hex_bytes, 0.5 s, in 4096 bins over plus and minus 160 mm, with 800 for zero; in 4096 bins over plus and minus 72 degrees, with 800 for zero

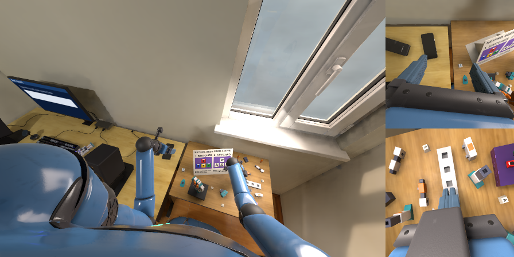R 360 917 313, 53 83 -15, -28 0 -96, 3. L -159 672 422, 25 85 46, 88 1 -48, 94. Base. Camera 1711, 0 76 65, 100 0 0

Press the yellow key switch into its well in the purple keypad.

97B7F87348CA7AB6A4FFF800800800800800800000800800800
